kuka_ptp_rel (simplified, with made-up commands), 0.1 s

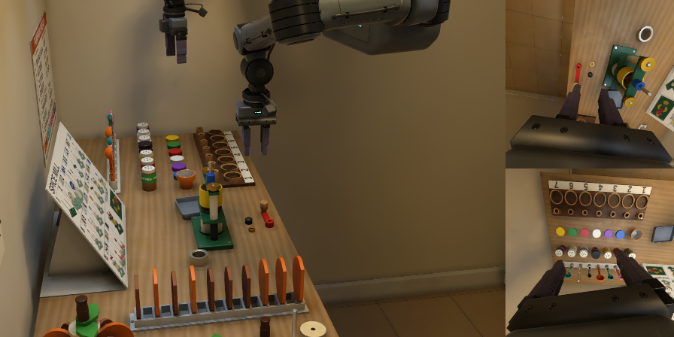R joints -13 120 -12 110 -54 18 117, 361 -534 344, 0 0 -100, 0 100 0, 94. L joints 90 10 -111 112 -71 -8 87, 339 13 227, 1 0 -100, 97 -24 1, 35. Torso joints 679. Base. Camera 1014 1463 868, -38 -83 -40, -91 41 1

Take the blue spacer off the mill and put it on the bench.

R: PTP_REL {A1 -0.16, A2 -0.09, A3 0.03, A4 -0.01, A5 0.08, A6 -0.12, A7 0.01}
L: PTP_REL {A1 1.71, A2 -0.40, A3 -0.58, A4 -3.30, A5 0.91, A6 2.71, A7 -2.75}
L: GRIP(33.2)
SET_torso({t1 1.1})
